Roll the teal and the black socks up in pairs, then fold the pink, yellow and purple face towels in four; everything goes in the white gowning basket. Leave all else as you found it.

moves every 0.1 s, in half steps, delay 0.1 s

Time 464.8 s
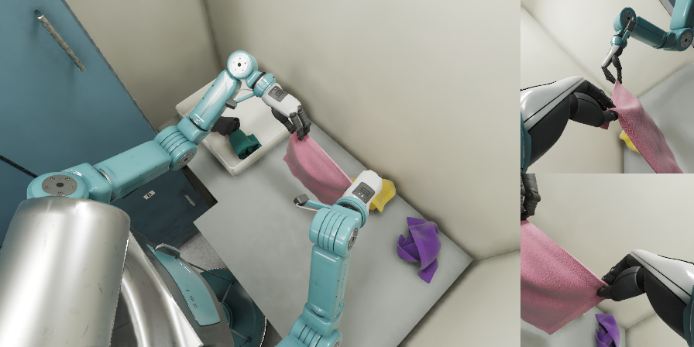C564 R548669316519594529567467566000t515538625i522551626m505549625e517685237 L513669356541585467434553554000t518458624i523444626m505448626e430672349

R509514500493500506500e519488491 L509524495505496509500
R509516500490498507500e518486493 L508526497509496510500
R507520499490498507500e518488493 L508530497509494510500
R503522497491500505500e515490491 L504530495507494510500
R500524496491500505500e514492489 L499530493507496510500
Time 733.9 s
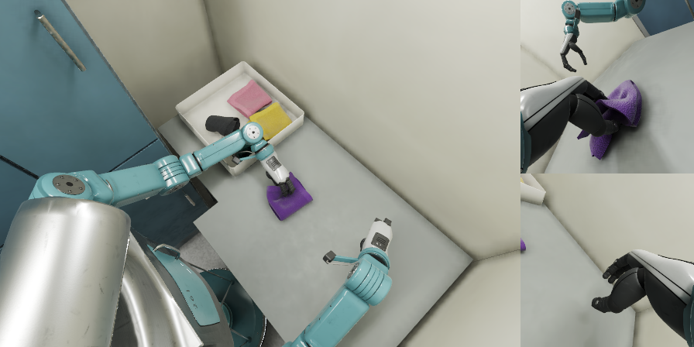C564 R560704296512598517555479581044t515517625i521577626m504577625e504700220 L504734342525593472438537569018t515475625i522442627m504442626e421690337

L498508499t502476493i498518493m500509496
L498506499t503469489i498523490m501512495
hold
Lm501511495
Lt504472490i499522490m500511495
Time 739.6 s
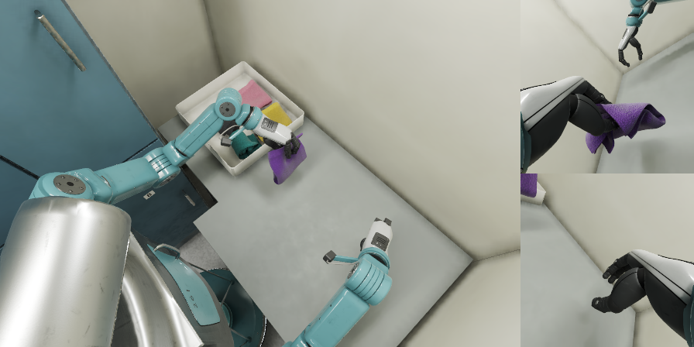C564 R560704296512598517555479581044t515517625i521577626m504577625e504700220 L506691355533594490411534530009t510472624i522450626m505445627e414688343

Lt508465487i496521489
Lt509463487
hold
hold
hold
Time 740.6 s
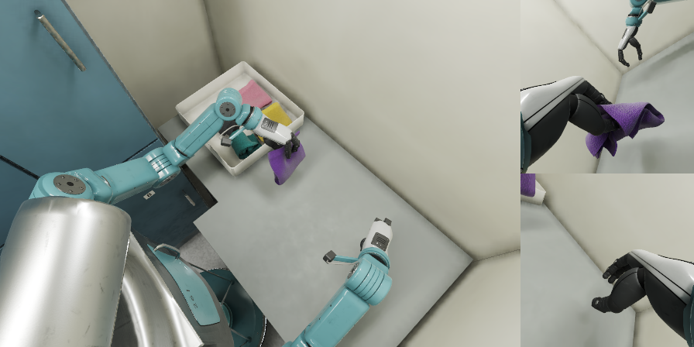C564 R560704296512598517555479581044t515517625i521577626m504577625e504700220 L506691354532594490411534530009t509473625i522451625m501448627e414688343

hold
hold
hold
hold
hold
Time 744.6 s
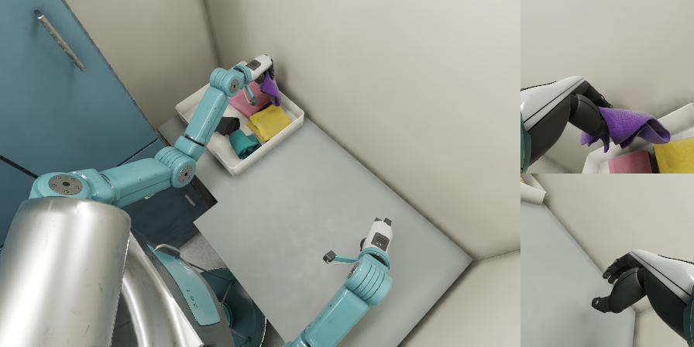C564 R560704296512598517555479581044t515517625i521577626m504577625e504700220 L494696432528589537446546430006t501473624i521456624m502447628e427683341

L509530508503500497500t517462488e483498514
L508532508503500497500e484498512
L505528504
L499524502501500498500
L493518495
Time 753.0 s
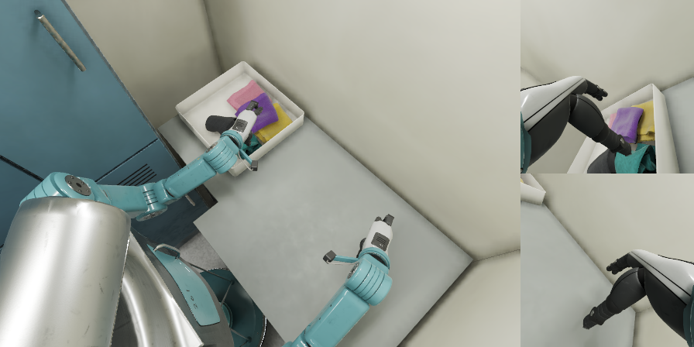C564 R560704296512598517555479581096t515488623i521602625m504606626e504700220 L480699383513585551471552420096t515512623i521396625m504394625e403703322

L507500459518484493500e505504485
L509500460518484493500e508502486
L509500460518486493500e511500496
L507500464518488495500e511498505
L507500470516488494500e512496507
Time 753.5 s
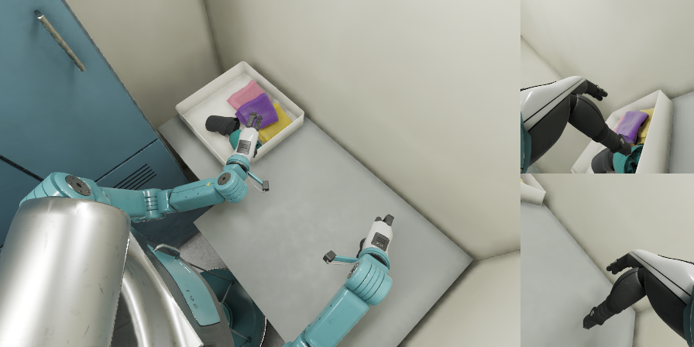C564 R560704296512598517555479581096t515488623i521602625m504606626e504700220 L482699373511574567485568428096t515512623i521396625m504394625e403704320

L505500478511490496500e512496503
L502502486507494499500
L501500492503498499500
hold
hold
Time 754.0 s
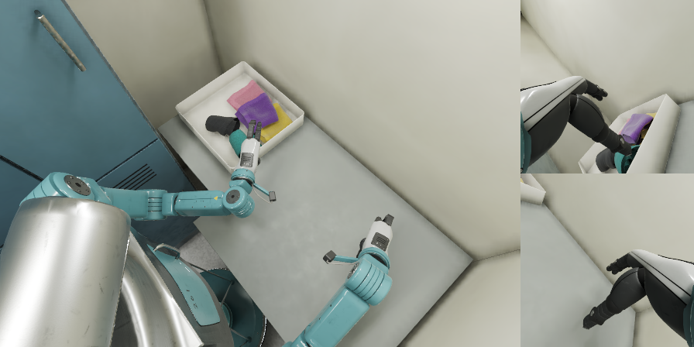C564 R560704296512598517555479581096t515488623i521602625m504606626e504700220 L483698368508567574493575434096t515512623i521396625m504394625e406703320

L500502500500500500500
hold
L500500500
hold
hold
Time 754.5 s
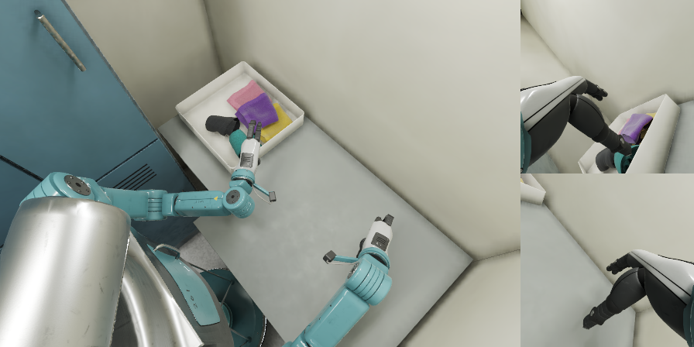C564 R560704296512598517555479581096t515488623i521602625m504606626e504700220 L483698368508567574493574434096t515512623i521396625m504394625e406703320

hold
hold
hold
hold
hold
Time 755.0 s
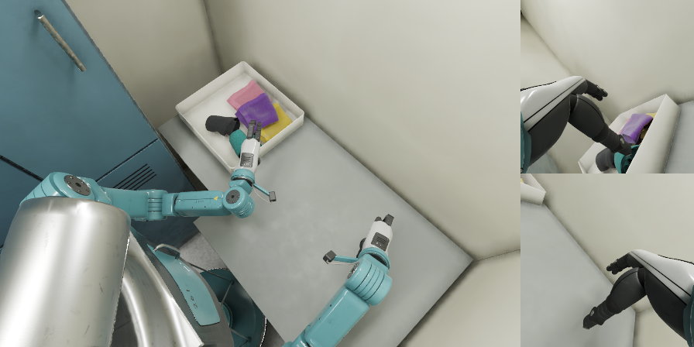C564 R560704296512598517555479581096t515488623i521602625m504606626e504700220 L483698368508567574493574434096t515512623i521396625m504394625e406703320

hold
hold
hold
hold
hold
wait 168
done
